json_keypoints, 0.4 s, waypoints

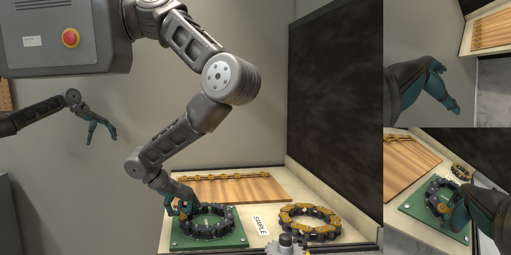R 13 -293 42, 6 -2 -100, 16 -99 3, 9, tips 18 31 106, 18 63 107, 6 45 62, -10 43 56. L 352 121 209, -1 -1 -100, -71 71 0, 96, tips 15 12 123, 21 -106 124, 4 -106 125, -13 -107 122. Base. Camera -713 -439 456, 97 14 -18, 14 -99 -5
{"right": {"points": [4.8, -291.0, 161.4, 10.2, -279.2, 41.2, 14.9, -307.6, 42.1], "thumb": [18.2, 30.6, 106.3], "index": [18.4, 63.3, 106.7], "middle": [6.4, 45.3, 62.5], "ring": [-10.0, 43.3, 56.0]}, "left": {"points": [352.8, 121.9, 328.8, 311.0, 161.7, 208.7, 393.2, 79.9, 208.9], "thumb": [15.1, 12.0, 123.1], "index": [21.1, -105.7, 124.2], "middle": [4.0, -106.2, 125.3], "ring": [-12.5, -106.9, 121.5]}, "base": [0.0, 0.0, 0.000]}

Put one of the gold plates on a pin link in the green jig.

{"right": {"points": [4.9, -290.9, 160.4, 9.7, -276.4, 40.2, 15.3, -310.4, 41.2], "thumb": [18.1, 25.6, 107.1], "index": [18.4, 67.5, 106.9], "middle": [6.4, 44.5, 62.9]}, "left": {"points": [353.1, 122.1, 329.0, 311.2, 162.0, 208.9, 393.4, 80.1, 209.1], "thumb": [15.0, 12.0, 123.1], "index": [21.1, -105.6, 124.2], "ring": [-12.6, -106.9, 121.5]}}
